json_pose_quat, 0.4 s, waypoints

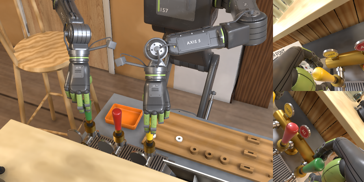R 626 -110 248, 0 0 -100, 91 40 -1, 35, tips 15 22 124, 23 71 125, 6 72 125, -10 40 63, -21 38 57. L 625 112 248, 0 0 -100, -91 -40 0, 35, tips 15 -22 124, 24 -71 125, 7 -71 125, -10 -41 64, -21 -39 56. Base. Camera 1284 384 985, -69 -33 -65, -42 91 -2
{"right": {"position": [0.626, -0.110, 0.248], "rotation": [0.001, -0.546, -0.838, 0.003], "gripper": 0.035, "thumb": [0.015, 0.022, 0.124], "index": [0.023, 0.071, 0.125], "middle": [0.006, 0.072, 0.125], "ring": [-0.010, 0.040, 0.063], "little": [-0.021, 0.038, 0.057]}, "left": {"position": [0.625, 0.112, 0.248], "rotation": [0.000, 0.838, -0.545, 0.001], "gripper": 0.035, "thumb": [0.015, -0.022, 0.124], "index": [0.024, -0.071, 0.125], "middle": [0.007, -0.071, 0.125], "ring": [-0.010, -0.041, 0.064], "little": [-0.021, -0.039, 0.056]}, "base": [0.000, 0.000, 0.000]}

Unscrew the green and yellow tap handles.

{"right": {"position": [0.627, -0.109, 0.248], "rotation": [0.002, -0.800, -0.600, 0.001], "ring": [-0.010, 0.040, 0.066], "little": [-0.021, 0.039, 0.059]}, "left": {"position": [0.626, 0.113, 0.248], "rotation": [0.005, 0.604, -0.797, 0.001], "thumb": [0.015, -0.021, 0.124], "ring": [-0.010, -0.040, 0.066], "little": [-0.021, -0.039, 0.058]}}
